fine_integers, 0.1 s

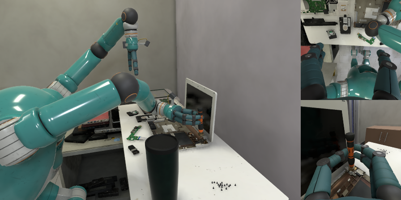R 696 -95 104, 67 -74 -7, -74 -68 1, 9, tips 0 -13 145, 12 13 146, -12 13 146. L 493 178 272, 0 0 -100, 0 -100 0, 126, tips 0 75 145, 12 -74 147, -12 -74 147. Camera 392 -761 411, 17 94 -30, 98 -20 -6
69630,-9484,10389,17990,-7821,16747,902,0,-1339,14526,1151,1293,14558,-1152,1254,14634,49318,17765,27213,31410,19,4,12610,0,7514,14544,1151,-7406,14654,-1152,-7406,14654

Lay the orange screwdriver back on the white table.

69639,-9514,10376,17990,-7823,16746,0,0,1092,13299,1152,-647,13608,-1152,-745,13682,49327,17759,27198,31411,18,3,12610,0,7514,14544,1152,-7406,14654,-1152,-7406,14654
